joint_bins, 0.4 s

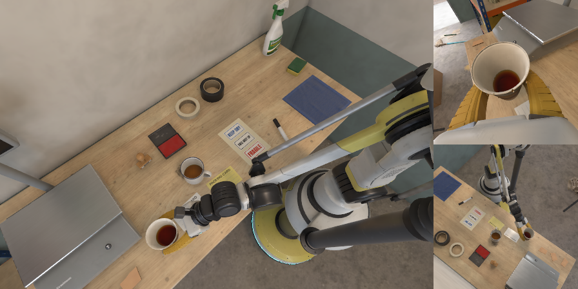R joints -59 16 139 16 39 159, 320 567 109, 26 76 -60, 95 -31 1, 64. Torso joints 70. Camera 168 476 842, 34 -30 -89, -66 -75 0

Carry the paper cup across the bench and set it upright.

121 157 146 135 130 120 143 128
